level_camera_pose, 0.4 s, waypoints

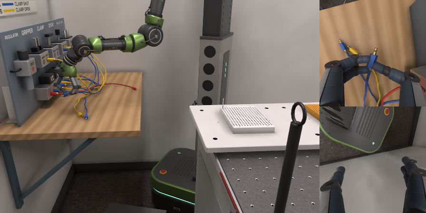R 306 722 1779, -40 92 3, -91 -40 -7, 126, tips 0 -75 146, 12 74 147, -12 74 147. L -426 405 1159, -8 97 -22, -96 -2 29, 4, tips 0 8 126, 12 -13 131, -12 -12 128. Base. Camera 1346, 0 37 93, 100 1 0
R576681695460592503409460493126t500500500i500500500m500500500 L394601540492597478404498529004t500500500i500500500m500500500 B500500500

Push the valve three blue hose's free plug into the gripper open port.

L392575547483598488420494560000t500484488i500519488m500512494
